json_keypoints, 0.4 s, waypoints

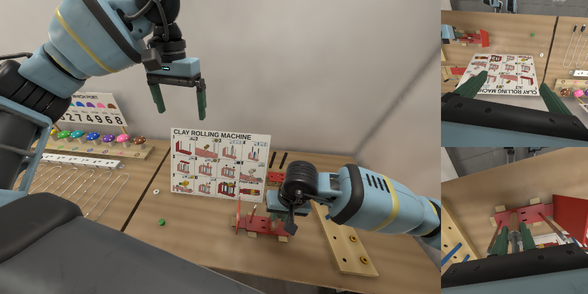R 402 -88 119, 1 0 -100, -19 98 0, 24. L 440 235 435, 0 0 -100, 0 100 0, 110. Base. Camera 136 26 616, 72 24 -65, 31 -95 0
{"right": {"points": [400.3, -88.0, 238.8, 405.8, -109.6, 118.8, 397.4, -66.2, 118.8]}, "left": {"points": [440.3, 235.3, 554.6, 440.1, 300.1, 434.5, 440.2, 170.1, 434.7]}, "base": [0.0, 0.0, 0.000]}

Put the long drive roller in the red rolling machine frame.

{"right": {"points": [400.4, -88.1, 230.5, 405.1, -104.8, 110.6, 398.5, -71.2, 110.5]}, "left": {"points": [440.2, 235.4, 554.6, 440.0, 300.1, 434.5, 440.1, 170.1, 434.7]}}
